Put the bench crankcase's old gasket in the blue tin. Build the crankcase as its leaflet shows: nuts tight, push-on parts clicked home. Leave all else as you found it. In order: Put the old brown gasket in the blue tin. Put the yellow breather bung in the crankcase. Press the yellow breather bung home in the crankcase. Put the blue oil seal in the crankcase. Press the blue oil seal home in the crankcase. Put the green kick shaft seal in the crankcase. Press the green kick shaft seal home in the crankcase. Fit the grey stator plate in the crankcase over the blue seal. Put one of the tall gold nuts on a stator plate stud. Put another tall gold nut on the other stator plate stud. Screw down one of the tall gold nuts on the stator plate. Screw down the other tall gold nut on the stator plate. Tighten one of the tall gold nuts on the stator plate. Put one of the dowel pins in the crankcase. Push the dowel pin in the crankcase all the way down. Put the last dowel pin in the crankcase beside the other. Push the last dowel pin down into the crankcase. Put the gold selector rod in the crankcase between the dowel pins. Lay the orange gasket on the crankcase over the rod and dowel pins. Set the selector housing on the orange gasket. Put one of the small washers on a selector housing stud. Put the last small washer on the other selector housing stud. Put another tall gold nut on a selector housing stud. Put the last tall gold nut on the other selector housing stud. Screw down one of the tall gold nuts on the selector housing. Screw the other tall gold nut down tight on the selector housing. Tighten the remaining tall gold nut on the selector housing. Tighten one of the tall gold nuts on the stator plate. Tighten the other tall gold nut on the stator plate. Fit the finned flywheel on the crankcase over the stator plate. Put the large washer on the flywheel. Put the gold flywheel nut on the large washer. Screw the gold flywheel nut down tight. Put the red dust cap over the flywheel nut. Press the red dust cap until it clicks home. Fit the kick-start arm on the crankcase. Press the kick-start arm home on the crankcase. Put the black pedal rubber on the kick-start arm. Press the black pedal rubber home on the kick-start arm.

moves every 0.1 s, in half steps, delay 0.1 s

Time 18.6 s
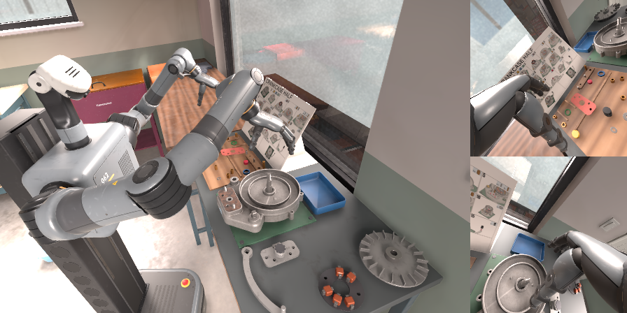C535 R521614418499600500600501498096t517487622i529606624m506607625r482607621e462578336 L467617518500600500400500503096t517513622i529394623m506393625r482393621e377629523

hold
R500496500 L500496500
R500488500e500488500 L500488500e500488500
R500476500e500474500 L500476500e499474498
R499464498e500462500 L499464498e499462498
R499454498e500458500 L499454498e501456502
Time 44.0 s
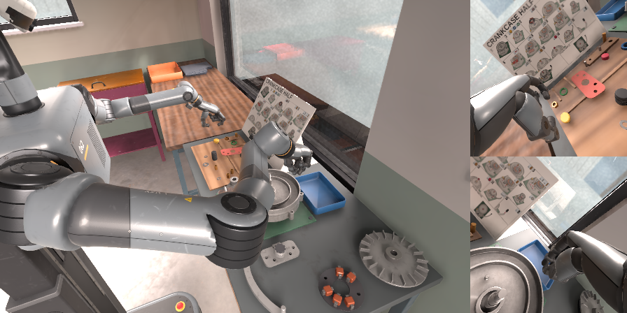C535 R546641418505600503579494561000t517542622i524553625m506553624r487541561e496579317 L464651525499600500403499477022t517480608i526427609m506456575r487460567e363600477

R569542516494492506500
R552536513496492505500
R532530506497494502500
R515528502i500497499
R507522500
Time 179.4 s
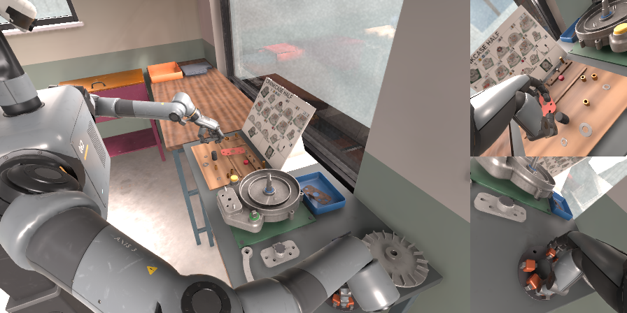C535 R558671337501600500523500597081t516504624i529603624m506601625r487540558e487579278 L465652488499600500401499490012t517474608i526434609m506456575r487460567e352593476

R502470503500502500500
R496466509t504541493i498478504m500478499r500501499
R491458515499504498500
R483456534499510498500
R478456551502516499500
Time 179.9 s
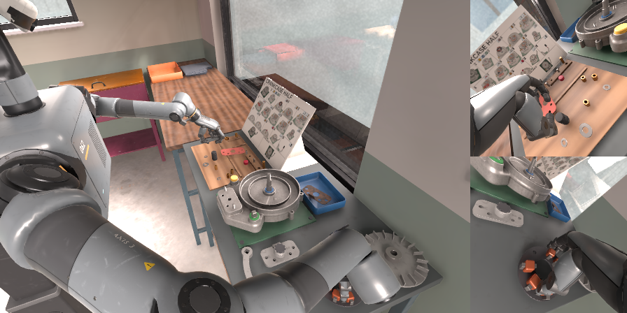C535 R557665340501600499526501597081t515503624i529603625m506600625r487542557e486573275 L465652488499600500401499490012t517474608i526434609m506456575r487460567e352593476

R467456569502520499500
R462450580499524498500e507448503
R456446588500524500500e508456509 Le499494503
R452444590502526499500
R454444589502528499500
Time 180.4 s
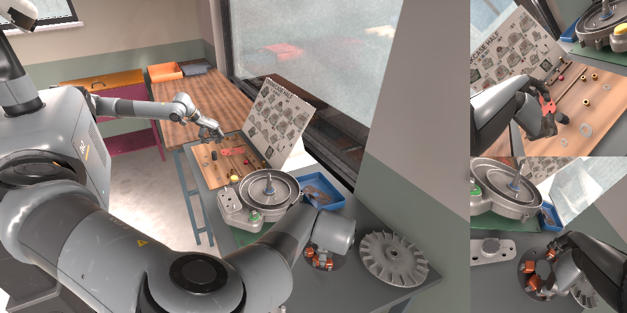C535 R548653360501600498545501589081t515503624i529602625m506600625r487542557e488563276 L465652488499600500401499490012t517474608i526434609m506456575r487460567e352592477

R455446587502528499500
R456444588503526498500
R458444589502526499500
R457444590502526499500
R456444588502526499500e525506555
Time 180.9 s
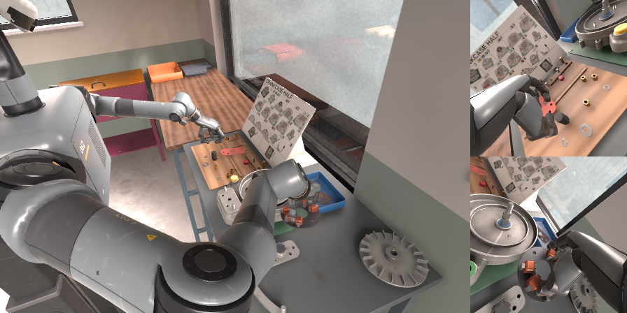C535 R536640384501600499566500575081t515503624i529602625m506600625r487542557e492568284 L465652488499600500401499490012t517474608i526434609m506456575r487460567e352592477

R456450586502526499500e525500564
R456454586502526499500e524504574
R455470584500524500500e521512583
R459488582500522500500e515518585
R468518562500518500500e507524573
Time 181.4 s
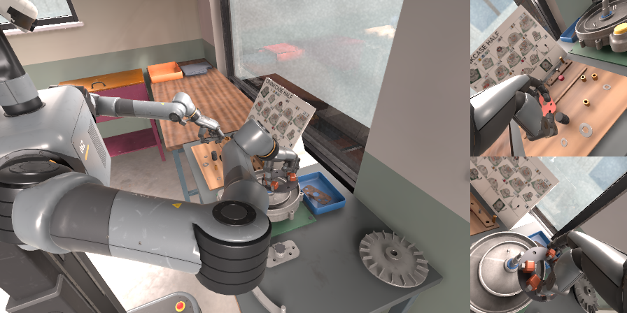C535 R524631408502600499583499556081t515503624i529602625m506600625r487542557e497571305 L465652488499600500401499490012t517474608i526434609m506456575r487460567e352592477

R479544539500512500500e500530549
R489556516502506499500e496532528
R495554503e495528515
R500542496e496520505
R499526498e497514502
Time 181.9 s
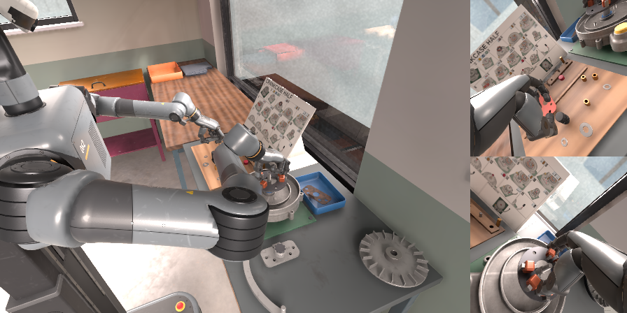C535 R520645415502600499587499549081t515503624i529602625m506600625r487542557e497579313 L465652488499600500401499490012t517474608i526434609m506456575r487460567e352592477

R497514499e498508501
R497504499e499504503
hold
hold
hold
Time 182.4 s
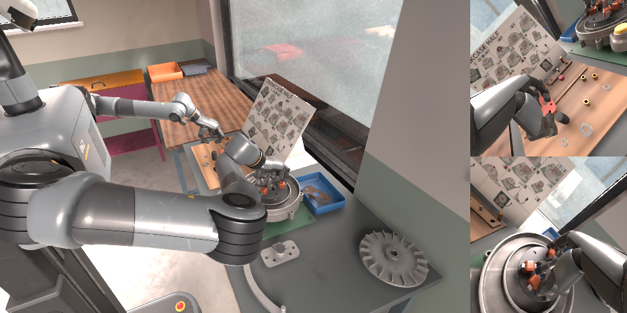C535 R520649415502600499587499550081t515503624i529602625m506600625r487542557e496581314 L465652488499600500401499490012t517474608i526434609m506456575r487460567e352592477

hold
hold
R496492498
hold
R497492499
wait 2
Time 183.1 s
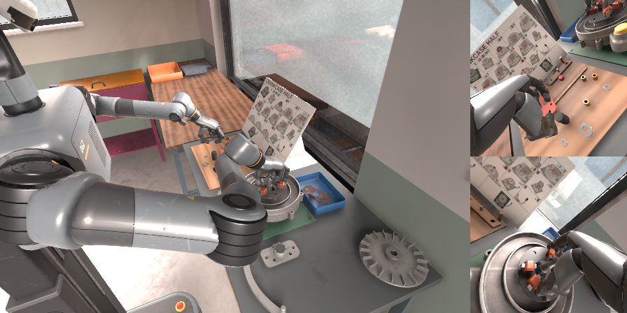C535 R520649415502600499587499550081t515503624i529602625m506600625r487542557e496581313 L465652488499600500401499490012t517474608i526434609m506456575r487460567e352592477

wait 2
R496494498
R496494498501500502500
R497496499
hold
R496494500501498502500
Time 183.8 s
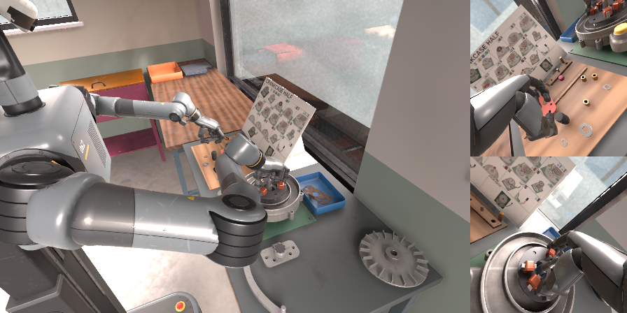C535 R519649415501600500587499550081t515503624i529602625m506600625r487542557e496581313 L465652488499600500401499490012t517474608i526434609m506456575r487460567e352592477

R496494500
R496496500503500501500
hold
R497494499
R497494499501500502500
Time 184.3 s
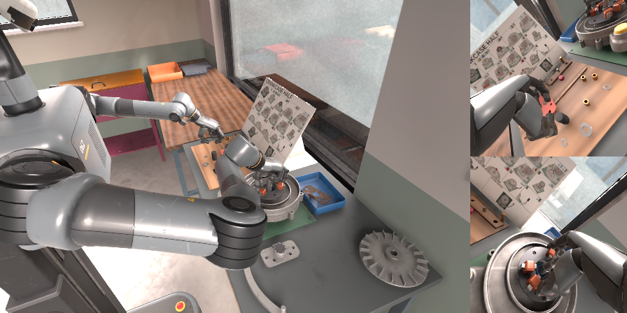C535 R519650416500600501587499550081t515503624i529602625m506600625r487542557e496582313 L465652488499600500401499490012t517474608i526434609m506456575r487460567e352592477

R497498499
R499500498
R497502499
R497502499
R496502498
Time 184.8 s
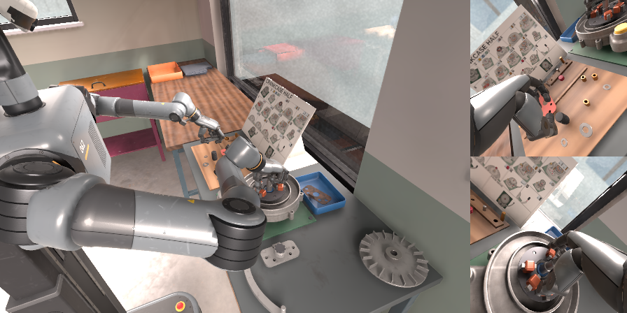C535 R519652416499600501587500550081t515503624i529602625m506600625r487542557e496583313 L465652488499600500401499490012t517474608i526434609m506456575r487460567e352592477

R496500498
hold
hold
hold
R497498499t504538495i499479504m500480499r500501500
Rt502522499i499486502m500485499r500499504
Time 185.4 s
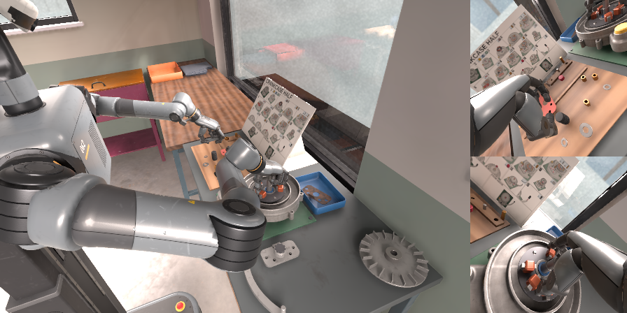C535 R519653416499600501587500550081t515503624i529602625m506600625r487542557e495584313 L465652488499600500401499490012t517474608i526434609m506456575r487460567e352592477

Rt502504500i499489501m500491499r500500507
Rt502498499i499493500m500493499r500500507
Ri499494500m500492500r500500506
Rt501511500i500498501m500498500r500499503
Rt501521500i500494502m500494500r500499500
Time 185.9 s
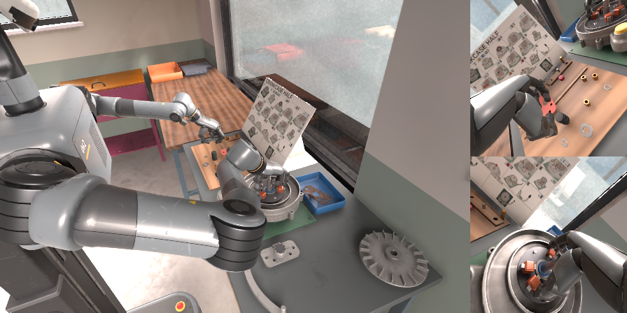C535 R519654416499600501586500550082t516500623i528600624m506599624r487541565e495584313 L465652489499600500401498490012t517474608i526434609m506456575r487460567e352592477

Rt502529499i499489503m500489501r500500497
Rt502530498i499486503m500486500
Rr500500497
R497492499m500486500r500500497
Rt502527498i499486503m500487500
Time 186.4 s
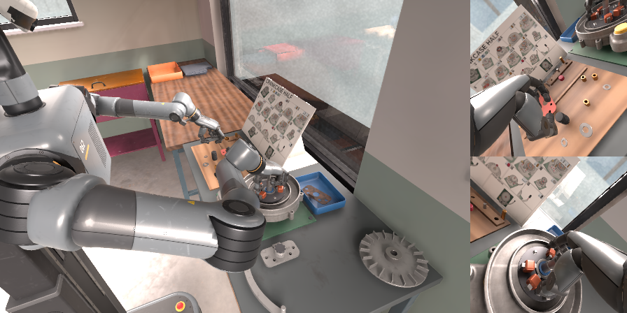C535 R519654416499600501587500550081t516504624i529602624m506601625r487541562e495584313 L465652488499600500401499490012t517474608i526434609m506456575r487460567e352592477

R497486499t502524498i499488502m500488500r500500497
R497474499t502518499i499491502m500491500
R497466499t502513500i499493502m500494500r500501497
R497466499t501510500i500495501m500495500e506478499
R499468498t501508500i500495501m500496500
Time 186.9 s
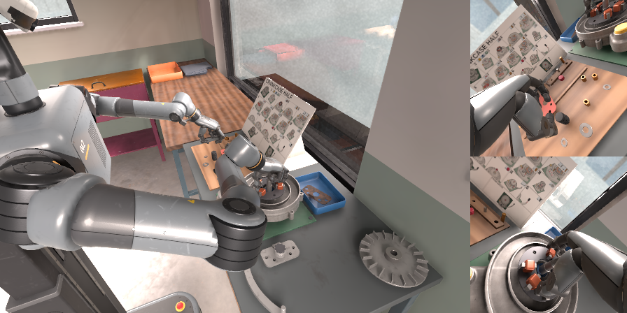C535 R518649416499600501586500550082t516503623i529602624m506601625r487542557e496581312 L465652488499600500401499490012t517474608i526434609m506456575r487460567e352592477

Rt501507500i500496501m500497500r500500501
Rt501511500i500495501m500495500
Rt501516500i499492502m500493500
Rt501518500i499491502m500491500r500500499
R497496499r500501499
R496500498500498500500t501517500m500492501
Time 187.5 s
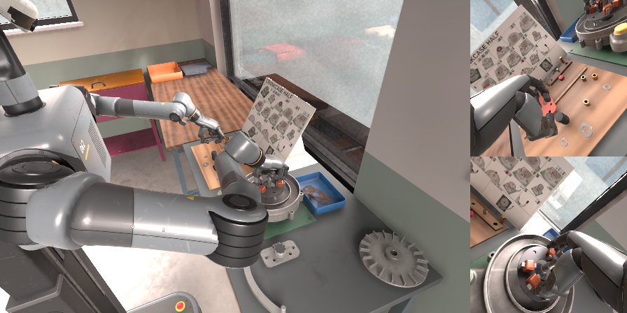C535 R519647416499600501587500550082t517503623i529602624m506601624r487542558e496580312 L465652488499600500401499490012t517474608i526434609m506456575r487460567e352592477

R498502497r500501499
R499504498497498499500t501516500i499492502m500493501
R499502498
R497500499t501518500i499491502m500492500
R499500498t501520499m500491500
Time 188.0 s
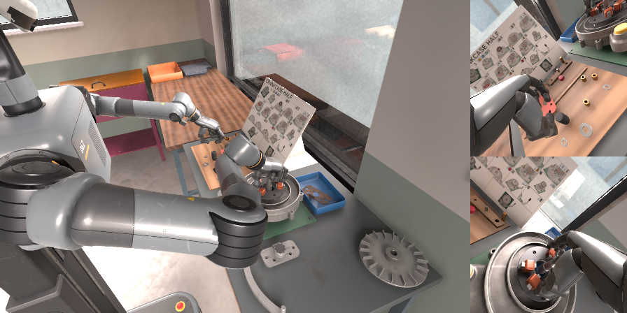C535 R519650415499600500586500552082t517503623i529602624m506601625r486543557e496581313 L465652488499600500401499490012t517474608i526434609m506456575r487460567e352592477

R497500499t501521499i499490502
R499500498
R499504498t501520499
R499506498t501518500i499491502
R499492498t501514500i500493502m500494500
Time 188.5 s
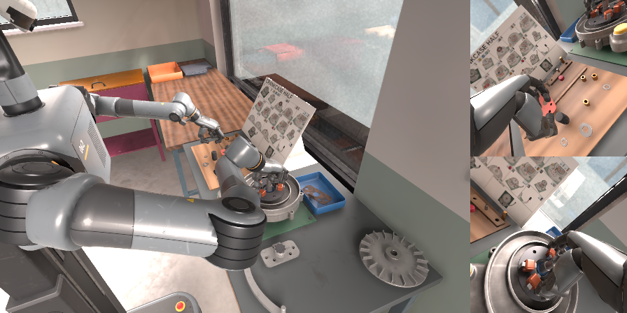C535 R518651415500600501586500551081t517503623i529602624m506601625r486543557e496582313 L464652488499600500401499490012t517474608i526434609m506456575r487460567e352592477

Rt500512500i500494502m500495500
R501494502
hold
hold
hold
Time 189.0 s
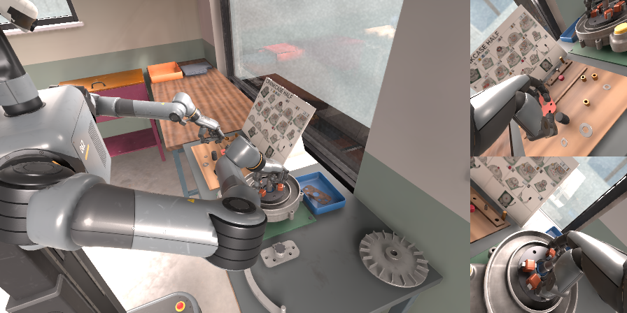C535 R519651415500600500586500551082t517503623i529603624m506601625r486543557e496582313 L465652488499600500401499490012t517474608i526434609m506456575r487460567e352592477

Rt501516500i499492502m500493500
R498496501497498499500t501518500i499490502m500491500
R498498504496496500500
R498498504496500500500
R495498503498504501500m500492500
